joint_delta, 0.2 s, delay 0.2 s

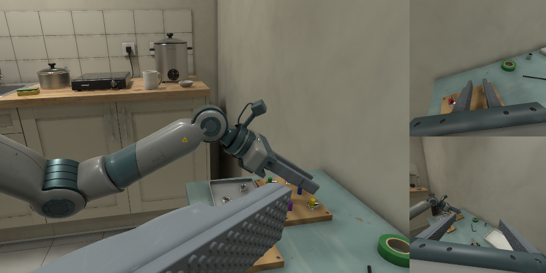R joints 31 22 -8 133 -130 74 7, 628 -113 1098, 72 66 -22, 66 -75 -6, 128. L joints 35 22 -7 84 -148 59 -8, 854 345 865, 82 -17 -54, -21 -98 -1, 31. Torso joints 680. Camera 543 -151 1172, 15 93 -34, 99 -17 -2

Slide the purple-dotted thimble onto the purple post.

L510556532436595480415500
